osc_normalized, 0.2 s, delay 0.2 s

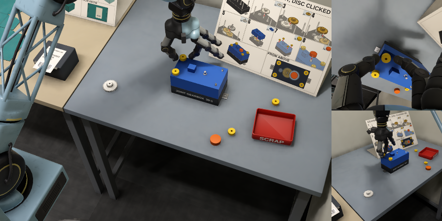R 749 -239 120, 0 0 -100, 45 -90 0, 33, tips 0 -29 176, 30 125 157, 0 27 178, -30 125 157. Base. Camera -259 -683 1291, 52 28 -80, 39 -92 -6

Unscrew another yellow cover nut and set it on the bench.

[-0.002, 0.002, 0.007, 0.001, -0.002, -0.590, 0.56, 0.000, 0.000, 0.000, 0.000, 0.000, 0.000, 0.000, 0.000, 0.000, 0.000, 0.000, 0.000, 0.000, 0.000, 0.000]
